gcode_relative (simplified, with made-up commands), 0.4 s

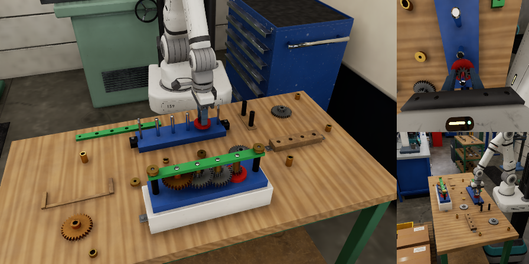R 365 63 65, -1 0 -100, -99 -16 0, 33. Base. Camera 1248 -50 724, -77 9 -63, 12 99 -1

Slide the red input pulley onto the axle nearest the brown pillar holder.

G91 G1 X-0.2 Y0.4 Z-13.2 A0.0 B0.0 C0.0 S0.0
